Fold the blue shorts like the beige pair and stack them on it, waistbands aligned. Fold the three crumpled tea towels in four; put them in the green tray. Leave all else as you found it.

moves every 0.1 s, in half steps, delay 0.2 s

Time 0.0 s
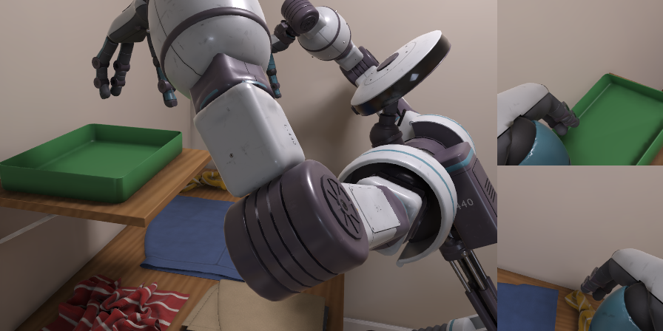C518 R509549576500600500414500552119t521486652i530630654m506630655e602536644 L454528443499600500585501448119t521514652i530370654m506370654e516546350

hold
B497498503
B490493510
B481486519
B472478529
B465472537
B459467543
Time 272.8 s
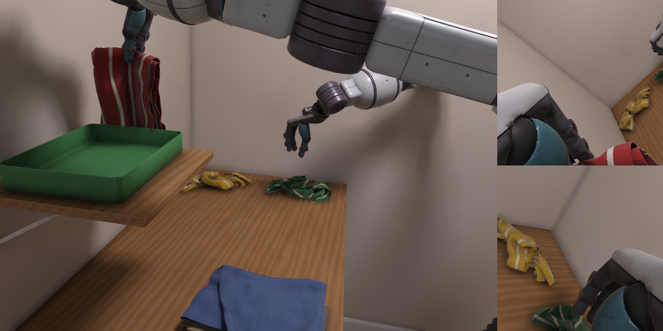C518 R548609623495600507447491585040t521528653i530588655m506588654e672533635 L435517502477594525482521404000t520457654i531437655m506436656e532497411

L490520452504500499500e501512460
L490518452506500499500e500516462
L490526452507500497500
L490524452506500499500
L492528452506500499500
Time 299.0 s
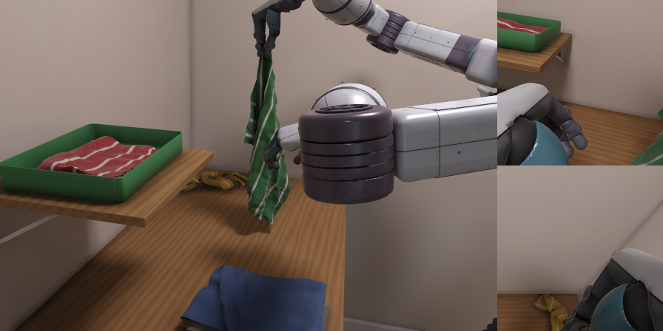C518 R513519570494600507434491574000t521547654i531563655m506560654e616504619 L528582519487578561598500521040t521472653i530412654m506412655e534534382

hold
hold
hold
hold
hold
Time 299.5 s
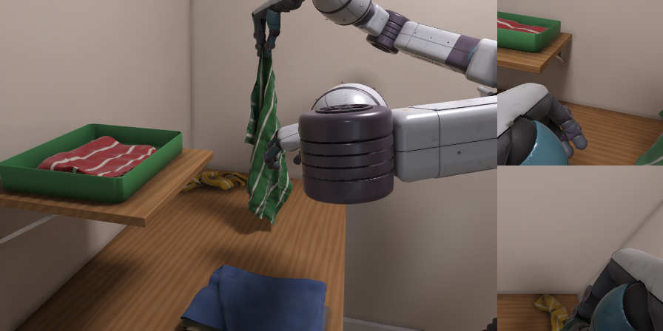C518 R513519570494600507434491574000t521547654i531563655m506560654e616504619 L528582519487578561598500521040t521472653i530412654m506412655e534534382

hold
hold
hold
hold
hold
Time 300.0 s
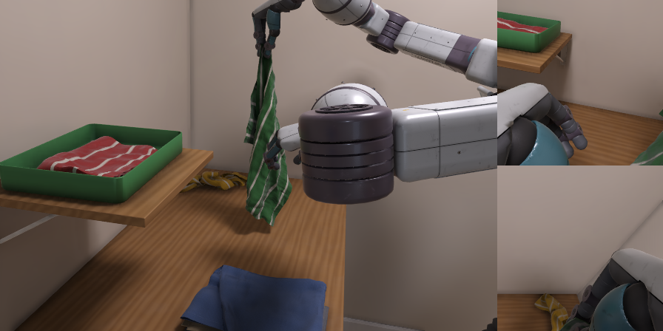C518 R513519570494600507434491574000t521547654i531563655m506560654e616504619 L528583519487578561598500521040t521472653i530412654m506412655e534534382

hold
hold
hold
hold
hold
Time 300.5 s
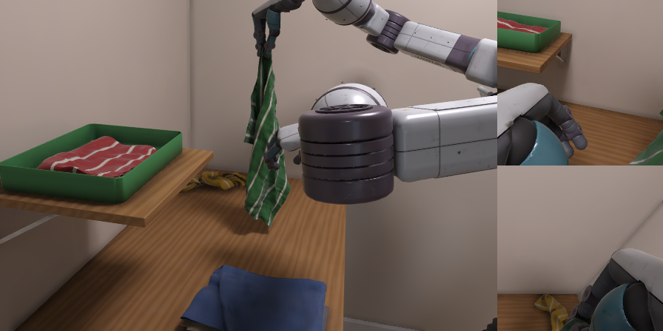C518 R513519570494600507434491574000t521547654i531563655m506560654e616504619 L528583519487578561598500521040t521472653i530412654m506412655e534534382

hold
hold
hold
hold
hold
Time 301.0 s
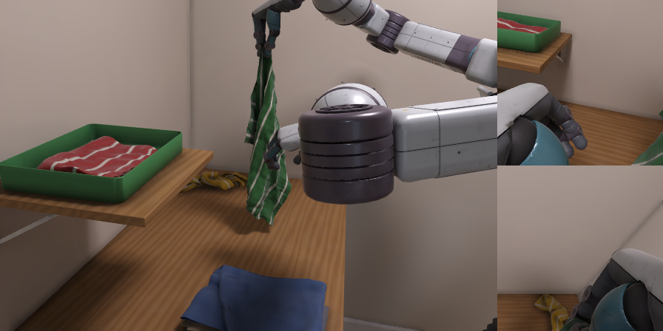C518 R513519570494600507434491574000t521547654i531563655m506560654e616504619 L528583519487578561598500521040t521472653i530412654m506412655e534534382

hold
hold
hold
hold
hold
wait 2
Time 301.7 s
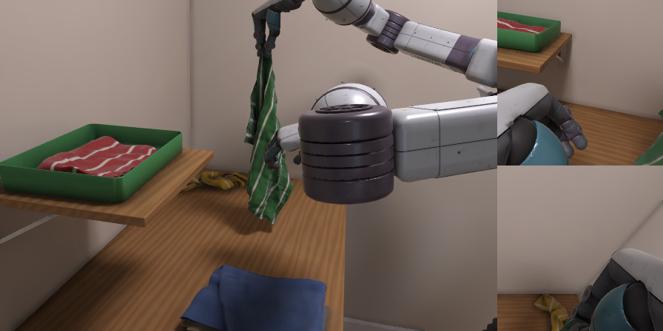C518 R513519570494600507434491574000t521547654i531563655m506560654e616504619 L528583519487578561598500521040t521472653i530412654m506412655e534534382

hold
hold
hold
hold
hold
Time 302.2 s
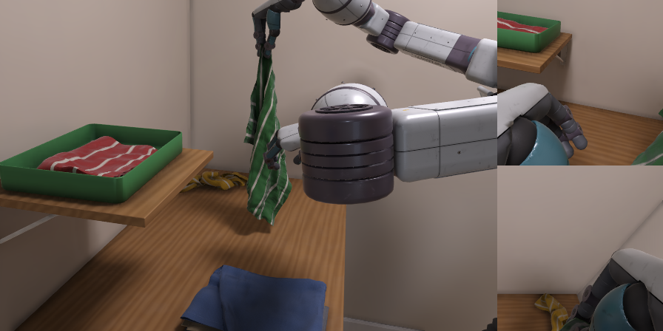C518 R513519570494600507434491574000t521547654i531563655m506560654e616504619 L528583519487578561598500521040t521472653i530412654m506412655e534534382

hold
hold
hold
hold
hold
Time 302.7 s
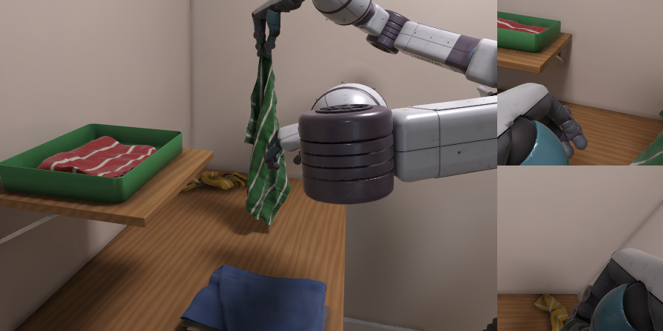C518 R513519570494600507434491574000t521547654i531563655m506560654e616504619 L528583519487578561598500521040t521472653i530412654m506412655e534534382

hold
hold
hold
hold
hold
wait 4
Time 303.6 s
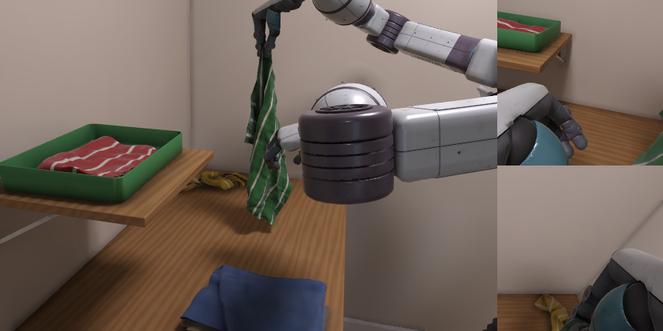C518 R513519570494600507434491574000t521547654i531563655m506560654e616504619 L528583519487578561598500521040t521472653i530412654m506412655e534534382

hold
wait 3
R500498500500496500500
R500498500500492500500
R502498500500490500500 L498502500500502500500
R502498500500490500500
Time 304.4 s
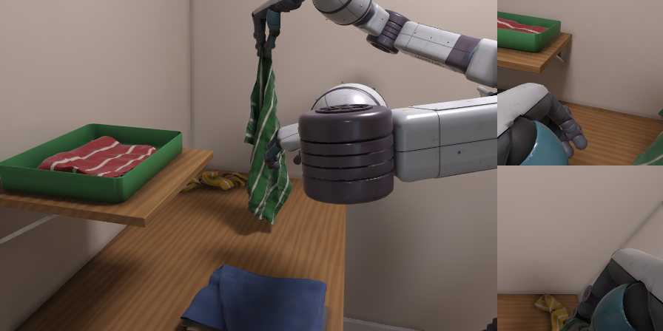C518 R513519570494600507433491574000t521547654i531563655m506560654e616504620 L528583519487578561598500521040t521472653i530412654m506412655e534534382

R500496500500486500500 L498502500502502498500
R498496500500484500500 L498502500502504498500
R500498500498482500500 L496504499
R500496500498480500500 L496504499500504500500
R500496502500476500500 L498504500502504500500
